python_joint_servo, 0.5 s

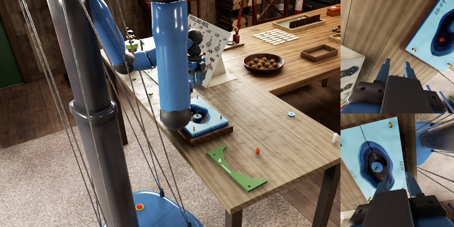R joints -41 -23 128 0 -105 151, 236 -80 95, 0 0 -100, -94 35 0, 49. L joints -31 9 98 0 -107 -58, 430 2 103, 0 0 -100, -100 -1 0, 39. Torso joints 777. Base. Camera -600 -900 830, 57 61 -54, 69 -72 -8
right.servo_j([-0.716, -0.409, 2.238, 0.002, -1.827, 2.644])
right.gripper.move(0.049)
left.servo_j([-0.546, 0.164, 1.705, 0.005, -1.869, -1.011])
left.gripper.move(0.039)
torso.move(0.777)
base.move(0.000, 0.000, 0.000)

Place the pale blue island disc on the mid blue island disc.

right.servo_j([-0.284, -0.299, 2.216, 0.002, -1.916, 2.211])
right.gripper.move(0.044)
left.servo_j([-0.546, 0.164, 1.704, 0.005, -1.869, -1.011])
